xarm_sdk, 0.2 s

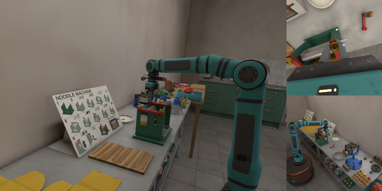R 596 -275 196, 0 0 -100, -18 -98 0, 27. Base. Camera 333 782 455, 28 -94 -21, -95 -30 8
arm.set_servo_cartesian([596.2, -274.9, 195.9, 179.8, -0.1, -10.5])
arm.set_gripper_position(209)
base.move(0.0, 0.0, 0.0)

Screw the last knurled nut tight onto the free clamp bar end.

arm.set_servo_cartesian([596.4, -274.8, 195.5, 179.8, 0.0, -17.4])
arm.set_gripper_position(287)
base.move(-0.1, 0.1, 0.0)
